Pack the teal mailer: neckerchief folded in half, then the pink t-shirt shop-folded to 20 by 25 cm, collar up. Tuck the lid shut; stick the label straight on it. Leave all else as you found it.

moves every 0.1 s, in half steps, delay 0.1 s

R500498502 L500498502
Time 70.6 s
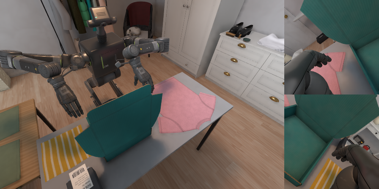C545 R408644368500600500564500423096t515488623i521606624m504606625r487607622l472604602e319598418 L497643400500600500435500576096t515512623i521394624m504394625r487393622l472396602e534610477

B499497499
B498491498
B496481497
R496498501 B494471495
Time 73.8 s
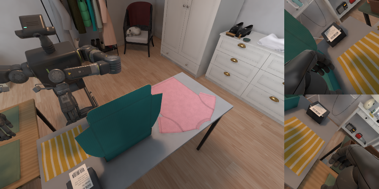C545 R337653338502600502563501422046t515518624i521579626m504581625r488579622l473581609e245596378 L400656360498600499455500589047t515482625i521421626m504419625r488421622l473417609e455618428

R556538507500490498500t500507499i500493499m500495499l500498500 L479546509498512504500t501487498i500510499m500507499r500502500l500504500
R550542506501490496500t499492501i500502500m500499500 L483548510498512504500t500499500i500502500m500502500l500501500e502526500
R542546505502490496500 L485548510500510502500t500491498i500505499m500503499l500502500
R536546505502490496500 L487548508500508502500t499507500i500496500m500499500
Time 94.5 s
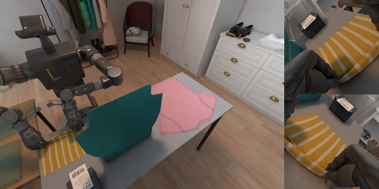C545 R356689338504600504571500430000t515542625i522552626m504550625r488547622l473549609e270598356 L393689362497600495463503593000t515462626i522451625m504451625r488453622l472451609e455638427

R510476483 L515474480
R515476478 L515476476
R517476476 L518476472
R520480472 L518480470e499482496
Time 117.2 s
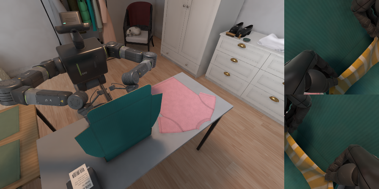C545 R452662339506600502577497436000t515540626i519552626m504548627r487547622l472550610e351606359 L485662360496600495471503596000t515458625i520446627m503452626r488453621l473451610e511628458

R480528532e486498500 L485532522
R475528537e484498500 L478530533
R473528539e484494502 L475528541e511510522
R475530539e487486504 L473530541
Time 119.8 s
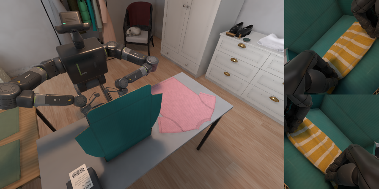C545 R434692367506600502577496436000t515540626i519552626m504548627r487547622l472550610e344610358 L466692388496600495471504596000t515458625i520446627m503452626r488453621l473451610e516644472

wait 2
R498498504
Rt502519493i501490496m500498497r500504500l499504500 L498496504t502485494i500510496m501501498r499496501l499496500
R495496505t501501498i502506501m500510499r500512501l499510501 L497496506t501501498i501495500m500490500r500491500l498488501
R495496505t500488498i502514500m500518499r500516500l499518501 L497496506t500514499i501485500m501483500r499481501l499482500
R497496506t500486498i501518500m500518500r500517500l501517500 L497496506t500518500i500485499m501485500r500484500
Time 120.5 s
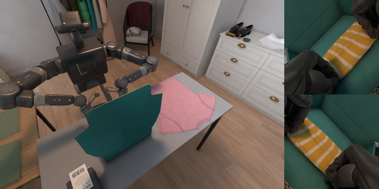C545 R433692367506600502577496436002t515538625i520555627m504557625r487558622l471559611e344610358 L466692388496600495471504596003t515460624i521442626m503443625r487444622l471440610e516644472

R497496506t500485499i501514498m500512500r500511499 L497496506m501488500l501493499
R497496506500498500500t500493500i500507499l502505499 L497496506t500507500i500497499r500494500l501495499
R495496505l501502499 L497496506500502498500r500497500l501496500
R495496505 L497496506
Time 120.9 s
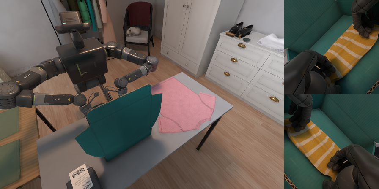C545 R433692368506600502577496436029t515525624i521569625m504569625r487568621l473570610e343610358 L465692389496600495472504596028t515475624i521431625m504432625r487432622l472430609e516644472

R497496506 L497496506
L498498504
hold
hold
hold
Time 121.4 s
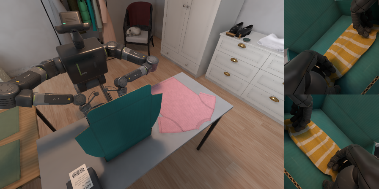C545 R433692368506600502577496436029t515525624i521569625m504569625r487569621l473571609e343610358 L465692390496600495472504596029t515475624i521431625m504431625r487431622l473429609e516644472

hold
hold
L498498502
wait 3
R498486502 L498486502e502486496
R498472502 L498472502
R498456502 L500456502
R500446502 L500446502500498502500
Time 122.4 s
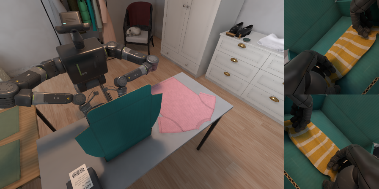C545 R432689368506600502577496436029t515525624i521569625m504569625r487569621l473571609e342607359 L465689390497600495472504596029t515475624i521432625m504431625r487431622l473429609e517641471

R498434502500502500500 L500436502
R498426502 L500428502
R494424501 L499424506
R490422501 L501420508e502454498
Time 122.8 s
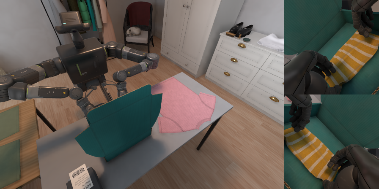C545 R432676369506600502576496436029t515525624i521569625m504569625r487569621l473571609e339598362 L465676390496600495471504596029t515475624i521432625m504431625r487431622l473429609e517635471

R484422498 L505422511e502452502
R482424498e462476517 L507424511
R480434495e466484516 L506434513
R482442496 L506440513
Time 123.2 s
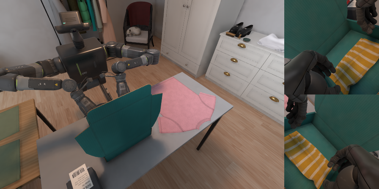C545 R429661368506600502576496436029t515525624i521569625m504569625r487569621l473571609e331592366 L466661392496600495471504596029t515475624i521432625m504431625r487431622l473429609e518626472

R484454496 L504452513
R488464498 L505464511
R492480499 L503480506
hold
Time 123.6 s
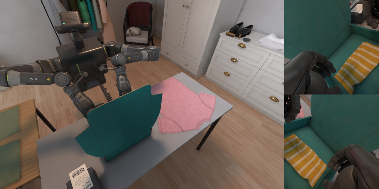C545 R426652367506600502576496436029t515525624i521569625m504569625r487569621l473571609e327590369 L467653394496600495472504596029t515475624i521432625m504431625r487431622l473429609e518623473

hold
R500498502
L498498502
B500502499
B500507497
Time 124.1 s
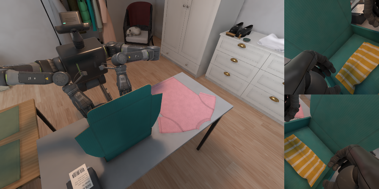C545 R426652367506600502576496436029t515525624i521569625m504569625r487569621l473571609e327590369 L467652394496600495471503596029t515475624i521432625m504431625r487431622l473429609e518623473

B499515495
B499523492
B499531489
B499539485
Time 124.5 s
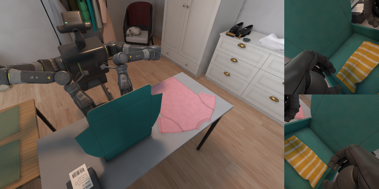C545 R429652370506600502575496434029t515525624i521569625m504569625r487569621l473571609e332589375 L470652396496600495473503596029t515475624i521432625m504431625r487431622l473429609e525623475

B499545483
B499551481
B499557479
B499561477
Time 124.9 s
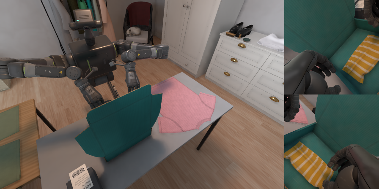C545 R440652379506600501572496431029t515525624i521569625m504569625r487569621l473571609e344589390 L482652403495600496478503598029t515475624i521432625m504431625r487431622l473429609e542623479

B499566475
B498569474
B498571473
B499573473
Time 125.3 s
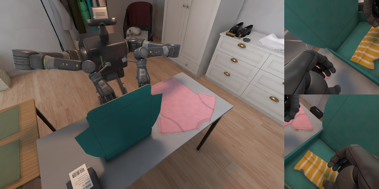C545 R456652391506600501567496426029t515525624i521569625m504569625r487569621l473571609e360590409 L500652412495600496485503599029t515475624i521432625m504431625r487431622l473429609e565623484

B499575472
B499574472
B499573472
B499570474
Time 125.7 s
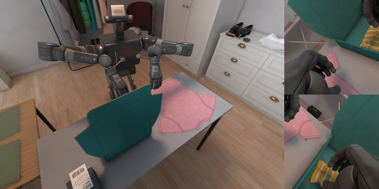C545 R474652403506600500560496420029t515525624i521569625m504569625r487569621l473571609e380590428 L519652420495600496493503600029t515475624i521432625m504431625r487431622l473429609e590623486

B499567475
B499563476
B499559477
B498553480
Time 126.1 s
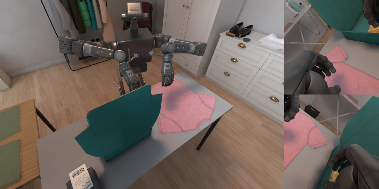C545 R491652412506600500555496416029t515525624i521569625m504569625r487569621l473571609e399590444 L538652426494600497501503600029t515475624i521432625m504431625r487431622l473429609e612623487

B498547483
B499541485
B499534487
B499527490
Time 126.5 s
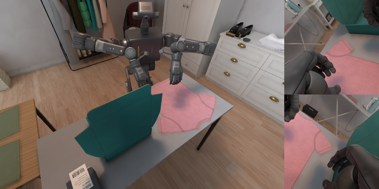C545 R503652418506600499550496414029t515525624i521569625m504569625r487569621l473571609e411590454 L550652430494600497505504600029t515475624i521432625m504431625r487431622l473429609e626623487

B499518493
B500510496
hold
hold
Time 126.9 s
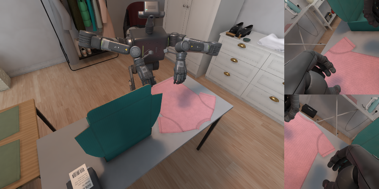C545 R507652420506600499549496413029t515525624i521569625m504569625r487569621l473571609e415590456 L555652431494600497507503600029t515475624i521432625m504431625r487431622l473429609e631623486

hold
hold
hold
L522498505500504500500t500501500i500499500m500499500r500499500l500499500
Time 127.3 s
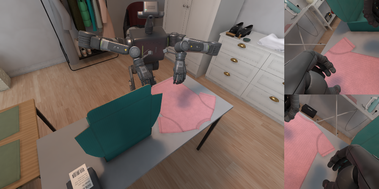C545 R507652420506600499549496413029t515525624i521569625m504569625r487569621l473571609e415590456 L554652430494600497507503600029t515475624i521432625m504431625r487431622l473429609e631623486

L540498505500508500500
L558500505500510500500
L567502509500512500500
L580502508500514498500
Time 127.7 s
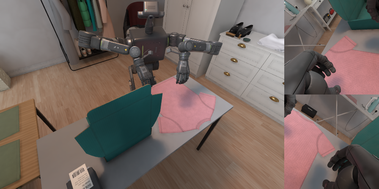C545 R507652420506600499549496413029t515525624i521569625m504569625r487569621l473571609e415590456 L563653431494600498512503599030t515476624i521431625m504431625r487430622l473428609e637625495

L586504507500516498500
L590506507500518498500
L596508506500520500500
L600512507500522500500e527506576
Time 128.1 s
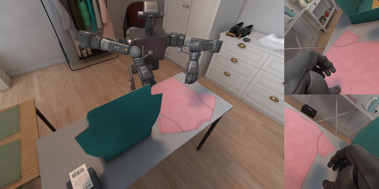C545 R507652420506600499549496413029t515525624i521569625m504569625r487569621l473571609e415590456 L580654432495600498524503597030t515476624i521431625m504431625r487430622l473428609e645628511

L600516505500522498500
L598518504500522498500
L598520502500522498500
L595524502500522498500
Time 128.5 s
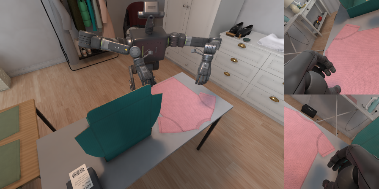C545 R507652420506600499549496413029t515525624i521569625m504569625r487569621l473571609e415590456 L600658433495600500538502592030t515476624i521431625m504431625r487430622l473428609e648630523

L589528501498522498500
L583540500498522500500
L575550499498522500500
L569558499498520500500
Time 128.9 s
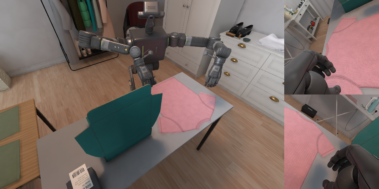C545 R507652420506600499549496413029t515525624i521569625m504569625r487569621l473571609e415590456 L618665433495600500552503585030t515476624i521431625m504431625r487430622l473428609e649632527

L561558498498518500500
L553558497498516500500
L543554497500516498500e496512487
L534546498500512498500e496510483
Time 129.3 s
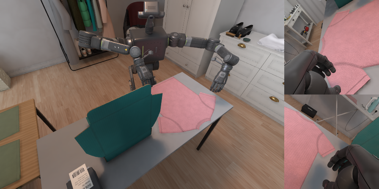C545 R507652420506600499549496413029t515525624i521569625m504569625r487569621l473571609e415590456 L630677432494600499562504578030t515476624i521431625m504431625r487430622l473428609e648636526

L529536498500510500500e496510487
L516522500e499504494
Le500500498
L498496502498500498500
